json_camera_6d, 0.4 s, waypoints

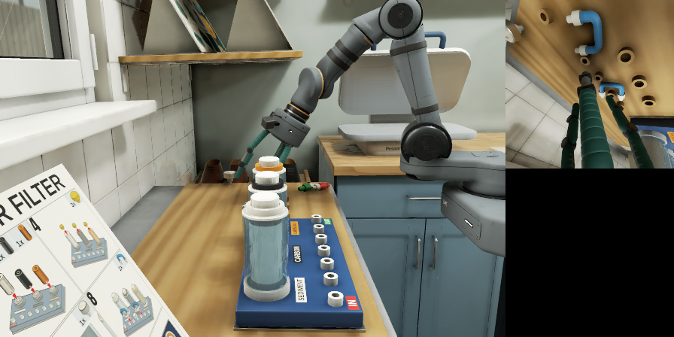R 1 36 1078, -52 83 20, 85 50 17, 73. Base. Camera 1207, -3 -97 -24
{"arm": {"position": [0.001, 0.036, 1.078], "rotation": [-0.039, -0.259, 0.965, 0.852, 0.496, 0.167], "gripper": 0.073}, "base": [0.000, 0.000, 0.000]}

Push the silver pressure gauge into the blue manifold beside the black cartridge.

{"arm": {"position": [-0.020, -0.014, 1.225], "rotation": [-0.480, -0.295, 0.826, 0.639, 0.528, 0.559], "gripper": 0.073}, "base": [0.000, 0.000, 0.000]}
